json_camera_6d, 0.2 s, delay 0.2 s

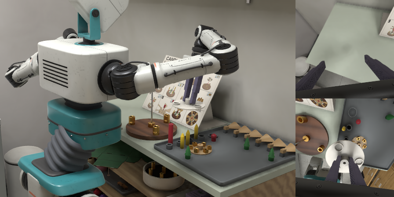R 162 4 1535, -22 97 10, 64 22 -74, 26. L -295 -100 1981, 23 71 66, 88 15 -46, 128. Base. Camera 618, 2 -96 -28
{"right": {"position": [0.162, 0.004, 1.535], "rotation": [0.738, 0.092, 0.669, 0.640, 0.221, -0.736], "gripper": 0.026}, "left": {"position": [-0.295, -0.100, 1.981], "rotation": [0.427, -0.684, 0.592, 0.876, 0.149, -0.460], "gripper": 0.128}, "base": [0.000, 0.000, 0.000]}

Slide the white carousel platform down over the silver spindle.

{"right": {"position": [0.101, -0.043, 1.593], "rotation": [0.569, 0.045, 0.821, 0.805, 0.175, -0.567], "gripper": 0.020}, "left": {"position": [-0.295, -0.099, 1.981], "rotation": [0.427, -0.684, 0.592, 0.875, 0.148, -0.461], "gripper": 0.128}, "base": [0.000, 0.000, 0.000]}
